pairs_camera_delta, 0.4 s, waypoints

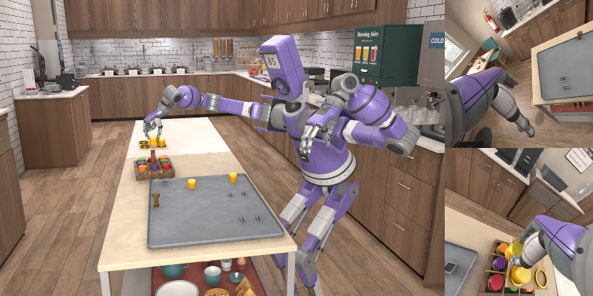R -329 -54 1807, 2 96 27, -100 2 2, 17, tips 15 24 124, 15 68 125, 7 44 63, -10 42 56. L 304 -4 1239, 2 96 27, 83 -16 53, 96, tips 15 12 123, 21 -106 124, 4 -106 125, -13 -107 122. Base. Camera 632, -2 -96 -27

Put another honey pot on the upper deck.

R: position x=-55 y=-45 z=+69 rotation rx=-0.2 ry=+1.6 rz=+1.1 grip=-15 thumb thumb_x=+2 thumb_y=+19 thumb_z=-5 index index_x=+2 index_y=-18 index_z=-5 middle middle_x=+0 middle_y=+0 middle_z=+0 ring ring_x=+0 ring_y=+0 ring_z=+0 | L: position x=+0 y=+0 z=+0 rotation rx=+0.0 ry=+0.0 rz=-0.1 | base forward=+0 left=+0 turn_left=+0.0
